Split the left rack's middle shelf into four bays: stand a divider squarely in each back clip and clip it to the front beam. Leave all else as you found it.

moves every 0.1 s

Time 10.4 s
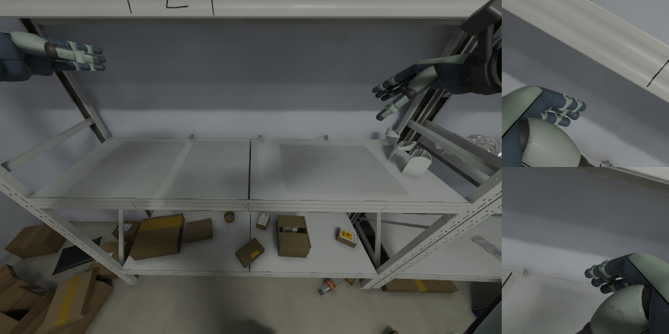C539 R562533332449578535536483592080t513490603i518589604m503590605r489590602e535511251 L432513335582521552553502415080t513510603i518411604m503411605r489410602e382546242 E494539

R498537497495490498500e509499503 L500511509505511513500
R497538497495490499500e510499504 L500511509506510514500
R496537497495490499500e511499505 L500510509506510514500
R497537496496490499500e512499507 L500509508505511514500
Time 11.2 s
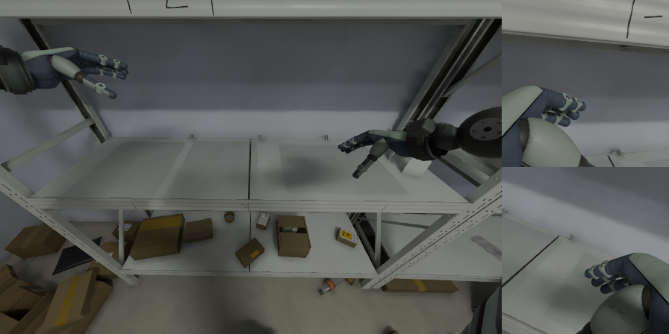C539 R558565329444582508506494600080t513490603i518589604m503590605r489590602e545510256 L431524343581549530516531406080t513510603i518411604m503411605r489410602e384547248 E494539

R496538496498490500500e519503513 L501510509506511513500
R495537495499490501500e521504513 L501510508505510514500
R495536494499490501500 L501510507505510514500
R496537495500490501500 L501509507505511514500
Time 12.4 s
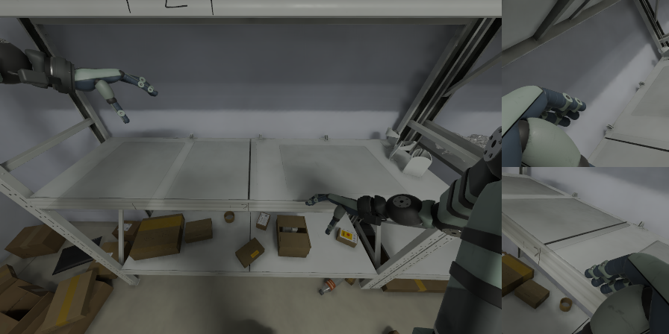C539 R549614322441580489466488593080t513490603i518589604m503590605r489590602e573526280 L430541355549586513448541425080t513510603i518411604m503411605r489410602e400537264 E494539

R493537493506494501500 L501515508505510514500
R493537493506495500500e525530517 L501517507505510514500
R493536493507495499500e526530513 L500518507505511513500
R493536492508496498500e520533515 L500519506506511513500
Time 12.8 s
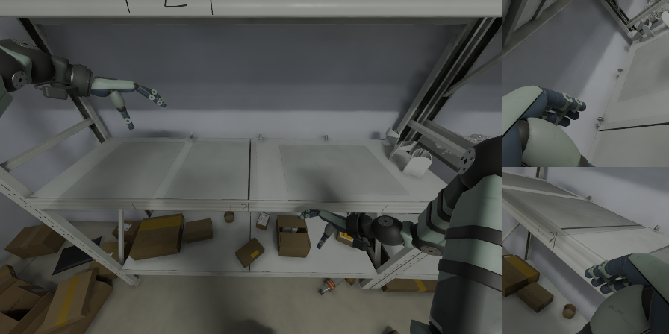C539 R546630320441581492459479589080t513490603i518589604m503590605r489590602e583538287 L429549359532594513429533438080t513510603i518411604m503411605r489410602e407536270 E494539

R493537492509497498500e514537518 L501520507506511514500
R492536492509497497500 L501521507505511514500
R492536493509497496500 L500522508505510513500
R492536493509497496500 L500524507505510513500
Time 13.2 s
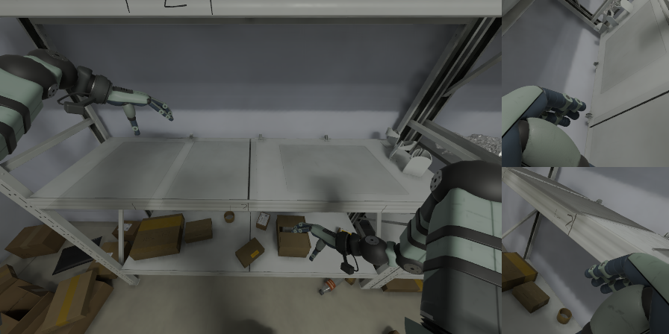C539 R542647318445584500454470583080t513490603i518589604m503590605r489590602e588554294 L429558363515597517415522453080t513510603i518411604m503411605r489410602e411538275 E494539

R492536493510497495500 L500524506506511514500
R493536492510498494500 L500525506506511514500
R493536492510498493500e507541504 L500527506505510514500
R492536493509498492500e508539500 L500529506505510513500
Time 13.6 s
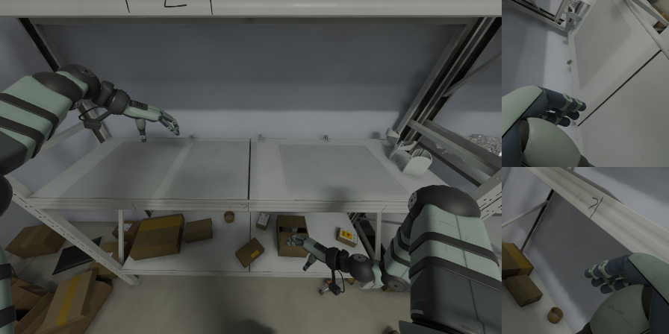C539 R539663315452587511448462577080t513490603i518589604m503590605r489590602e592572297 L428569367498597524405506469080t513510603i518411604m503411605r489410602e414539278 E494539

R493535493509498492500 L501529507505510513500
R494530494508499493500 L500525505505509511500
R495523495506499494500 L500520503504507509500
R497512497504499497500 L499511501502504505500
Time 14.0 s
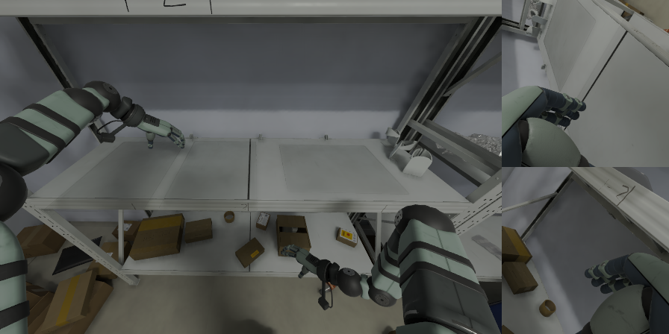C539 R537676314461590520443459571080t513490603i518589604m503590605r489590602e592587297 L428580370486594532402491482080t513510603i518411604m503411605r489410602e416539280 E494539

hold
hold
hold
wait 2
R499499498 L500499497
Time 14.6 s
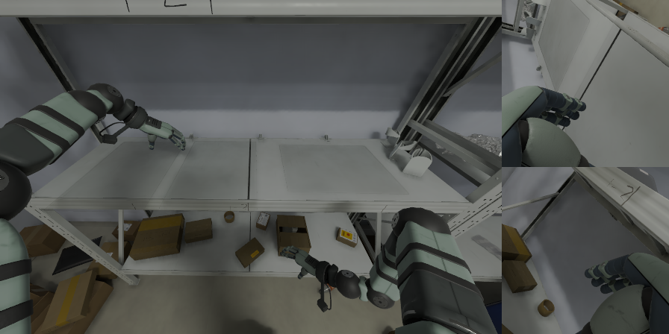C539 R537677314462590521442459570080t513490603i518589604m503590605r489590602e592588297 L428581370485593532402490483080t513510603i518411604m503411605r489410602e417540280 E494539

hold
L499499497
hold
hold
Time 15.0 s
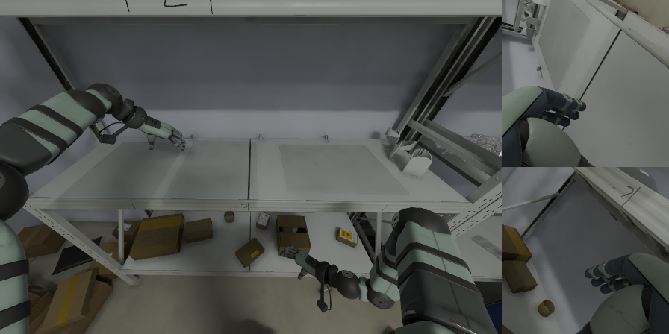C539 R537677313462590521442459570080t513490603i518589604m503590605r489590602e592588297 L428581370485593532402490483080t513510603i518411604m503411605r489410602e417539280 E494539

hold
B501499498
B505495493
B511488486
B517482478
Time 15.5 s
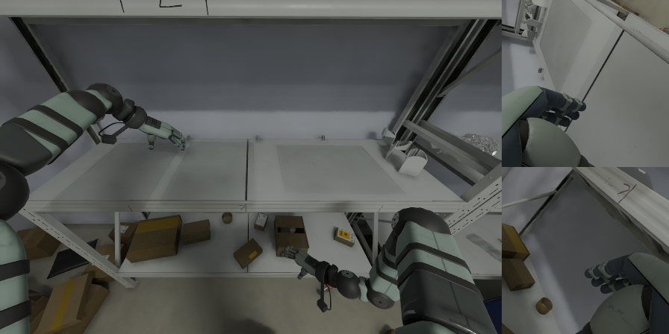C539 R537677314462590521442459570080t513490603i518589604m503590605r489590602e594588299 L428581370485593533402491483080t513510603i518411604m503411605r489410602e418540281 E494539

B522476470
B526471463
B530465458
B534461452
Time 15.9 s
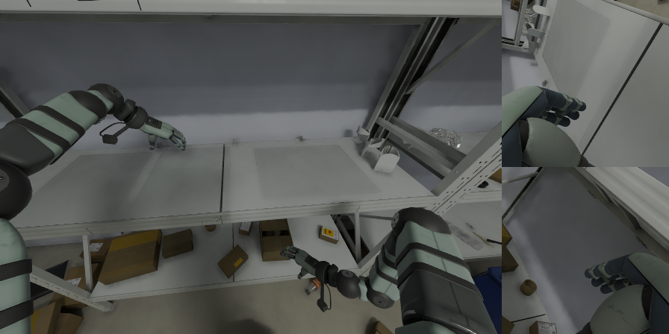C539 R537677314462590521442459570080t513490603i518589604m503590605r489590602e593588298 L428581370485594532402490483080t513510603i518411604m503411605r489410602e418540280 E494539

B538457447
B541453442
B543450439
B544448437
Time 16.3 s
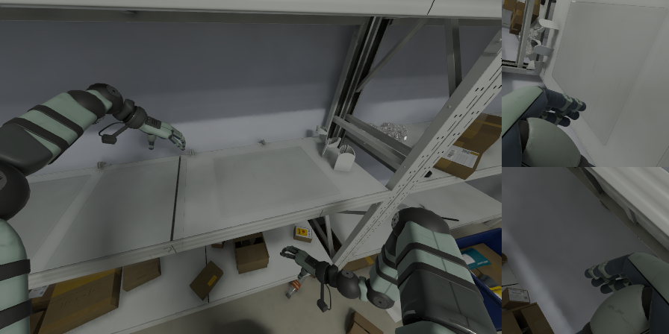C539 R537677313462590521442459570080t513490603i518589604m503590605r489590602e593588297 L428581370485594532402490483080t513510603i518411604m503411605r489410602e418540280 E494539

R502499498500500500500 B545447435
B545446434
R501499498 B545446434
B545447435
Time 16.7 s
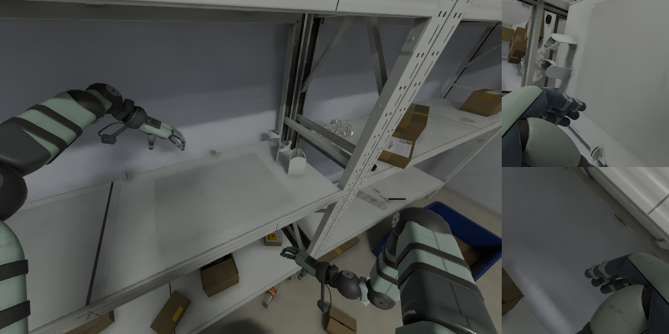C539 R537677313462590521442459570080t513490603i518589604m503590605r489590602e593588297 L428581370485593532402490483080t513510603i518411604m503411605r489410602e417539279 E494539

B544449438
B542451441
B539454444
B536458448
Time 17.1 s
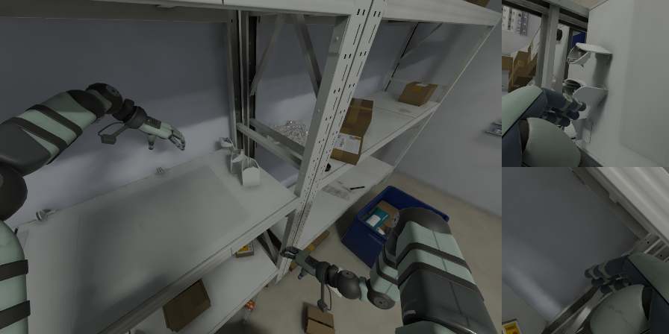C540 R537677313462590521442459570080t513490603i518589604m503590605r489590602e592588296 L428581369485594532402490483080t513510603i518411604m503411605r489410602e416539278 E494539

B533463454
B529468460
B524473467
B519479474
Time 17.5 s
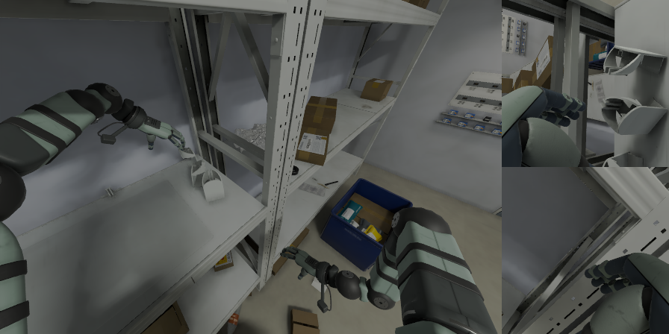C540 R536677313462590521442459570080t513490603i518589604m503590605r489590602e591588296 L427581369485593532402490483080t513510603i518411604m503411605r489410602e416539278 E494539

B514485481
L498499496 B508491488
hold
hold
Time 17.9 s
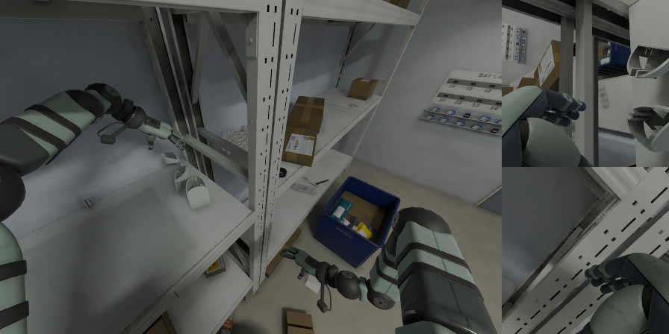C540 R536677313462590521442459570080t513490603i518589604m503590605r489590602e591588296 L427581369485593532402490483080t513510603i518411604m503411605r489410602e415539278 E494539

hold
hold
hold
hold
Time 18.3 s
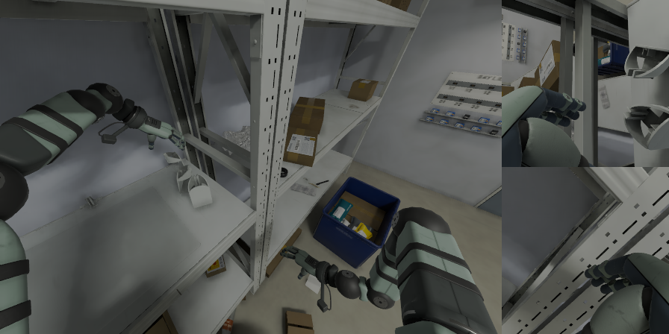C539 R537677314462590521442459570080t513490603i518589604m503590605r489590602e592588298 L428581370485593532402490483080t513510603i518411604m503411605r489410602e417540280 E494539

hold
hold
hold
hold
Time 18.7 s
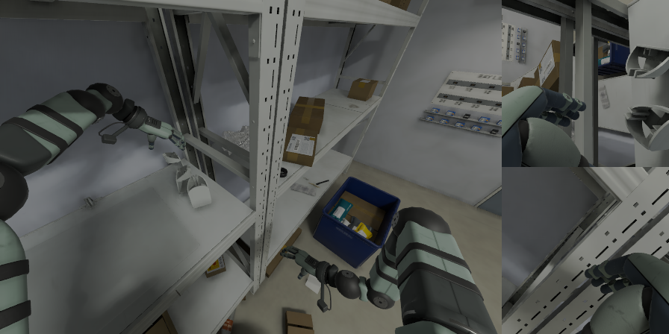C539 R537677313462590521442459570080t513490603i518589604m503590605r489590602e592588298 L428581370485593532402490483080t513510603i518411604m503411605r489410602e417539280 E494539

hold
Lr500502500
Li501500500m501500500r500521501
Li502500500r501546487
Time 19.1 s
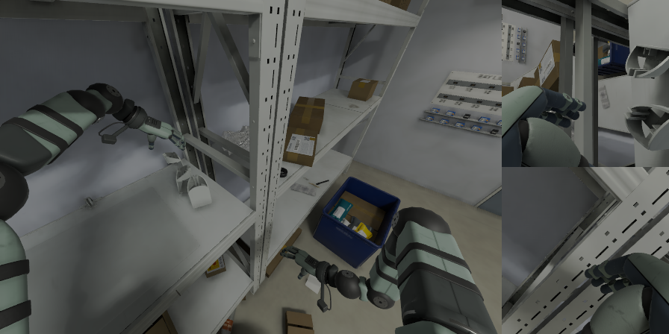C539 R537677313462590521442459570080t513490603i518589604m503590605r489590602e592588297 L428581370485593532402490483080t513510603i518411604m504411605r489416603e417539280 E494539

Lm502500500r502550465
Lr502534455
hold
hold
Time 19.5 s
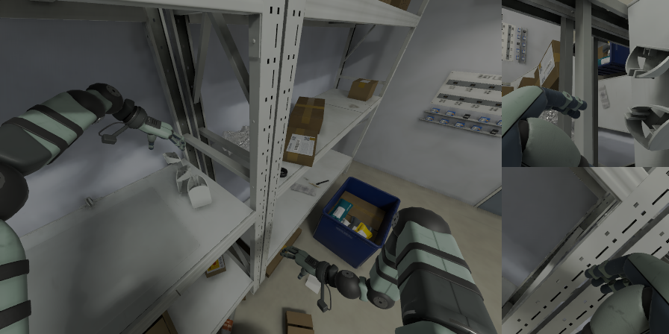C539 R537677313462590521442459570080t513490603i518589604m503590605r489590602e592588298 L428581370485593532402490483080t513510603i520411604m505411605r492467561e417539280 E494539

Lr500500495
L502498498t500498501i500503501m500502500
L510494495m500501500
L518495492t500491503i500507502m500505501r500499498
